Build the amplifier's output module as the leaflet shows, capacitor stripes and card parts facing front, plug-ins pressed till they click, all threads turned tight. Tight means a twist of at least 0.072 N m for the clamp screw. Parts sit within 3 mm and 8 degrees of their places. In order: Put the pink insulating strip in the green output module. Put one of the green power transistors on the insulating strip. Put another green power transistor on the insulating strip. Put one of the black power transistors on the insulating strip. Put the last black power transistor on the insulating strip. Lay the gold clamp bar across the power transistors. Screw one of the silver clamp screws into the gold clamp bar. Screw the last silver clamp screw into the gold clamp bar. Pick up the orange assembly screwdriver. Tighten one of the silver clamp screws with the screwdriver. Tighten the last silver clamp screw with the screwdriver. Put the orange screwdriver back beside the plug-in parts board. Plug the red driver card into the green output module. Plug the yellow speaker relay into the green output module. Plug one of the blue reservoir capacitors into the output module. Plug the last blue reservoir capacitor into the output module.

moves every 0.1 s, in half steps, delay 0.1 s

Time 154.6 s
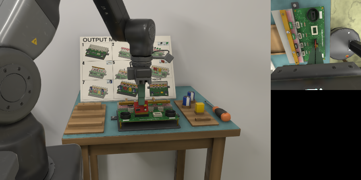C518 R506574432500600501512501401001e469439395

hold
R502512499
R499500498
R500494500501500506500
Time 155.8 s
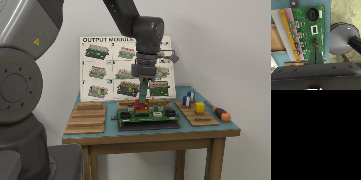C518 R507572432491600499512501401001e472440394

R499502498
R497506499
R497508499
R497512499
R499516498500500500500
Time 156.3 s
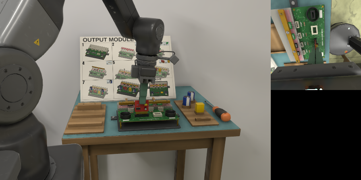C518 R507574432491600499512500401001e472440395

R499516498
R497516499
R497514499
R497510499
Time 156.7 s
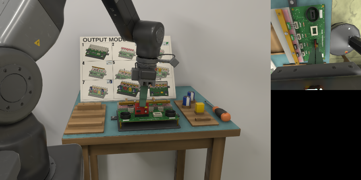C518 R507575432491600499512500401001e473441396

hold
hold
R500500500
hold
hold
hold
R499498498
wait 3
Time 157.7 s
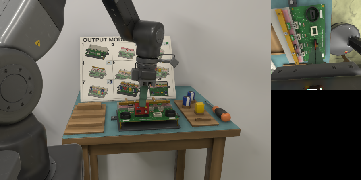C518 R507575432491600499512500401001e473441396

R499498498500500500531
hold
hold
hold
R497500499
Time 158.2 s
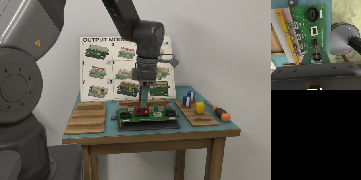C518 R507575432491600499512500401032e473441396

hold
R497496499
R499486498
R500470500
R510446502499500498500
